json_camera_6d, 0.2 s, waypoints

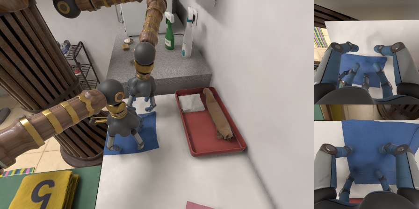R -127 153 657, 5 68 73, 64 -59 50, 99, tips 0 -60 178, 60 -1 179, -1 59 179, -61 -1 179. L -85 -5 745, -14 64 75, 63 -53 57, 71, tips 0 44 179, 46 0 179, 0 -46 178, -45 0 179. Base. Camera 1419, -5 -68 -74
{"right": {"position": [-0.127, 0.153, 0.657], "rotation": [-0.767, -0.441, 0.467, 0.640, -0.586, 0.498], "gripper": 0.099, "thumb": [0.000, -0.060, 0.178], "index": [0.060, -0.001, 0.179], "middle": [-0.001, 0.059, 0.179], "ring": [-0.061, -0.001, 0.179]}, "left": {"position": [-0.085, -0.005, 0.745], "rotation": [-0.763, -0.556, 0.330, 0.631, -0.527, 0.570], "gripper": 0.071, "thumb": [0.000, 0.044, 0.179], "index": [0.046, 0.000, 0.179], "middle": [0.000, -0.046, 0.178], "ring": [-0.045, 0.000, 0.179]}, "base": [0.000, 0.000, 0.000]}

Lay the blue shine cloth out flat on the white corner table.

{"right": {"position": [-0.127, 0.157, 0.661], "rotation": [-0.765, -0.450, 0.460, 0.642, -0.580, 0.501], "gripper": 0.100, "thumb": [0.000, -0.060, 0.178], "index": [0.060, 0.000, 0.179], "middle": [0.001, 0.060, 0.180], "ring": [-0.064, -0.002, 0.180]}, "left": {"position": [-0.080, -0.003, 0.741], "rotation": [-0.766, -0.540, 0.348, 0.632, -0.538, 0.557], "gripper": 0.051, "thumb": [0.000, 0.032, 0.179], "index": [0.034, 0.000, 0.179], "middle": [0.000, -0.035, 0.178], "ring": [-0.033, 0.000, 0.179]}, "base": [0.000, 0.000, 0.000]}
